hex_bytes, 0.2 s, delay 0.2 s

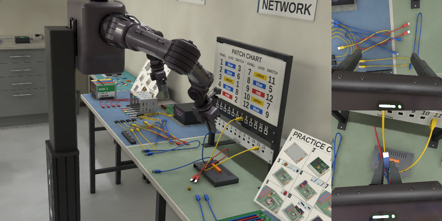R 222 586 1551, 37 87 33, 66 0 -75, 13. L 11 547 1951, 24 97 6, 25 0 -97, 110. Base. Camera 805, 1 31 95, 100 -4 0

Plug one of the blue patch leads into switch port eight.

863823862742808928FFF800800800800800800000800800800
